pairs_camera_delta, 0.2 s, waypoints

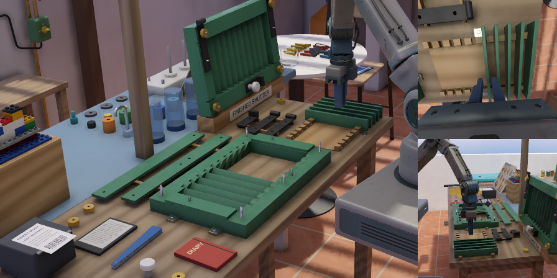R 387 -110 2050, 6 91 40, 56 -36 74, 18. Base. Camera 1608, -6 -91 -40

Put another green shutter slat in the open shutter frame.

position x=-8 y=+23 z=+17 | base forward=+0 left=+0 turn_left=+0.0
